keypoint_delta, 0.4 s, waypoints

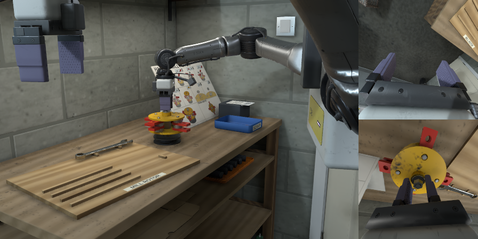R -51 267 1336, 0 100 0, -14 0 -99, 31. L -188 52 553, 0 100 0, 21 0 98, 94. Base. Camera 404, 0 23 97, 100 1 0

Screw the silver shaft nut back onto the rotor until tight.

R500500499455500486544500517 L500500500
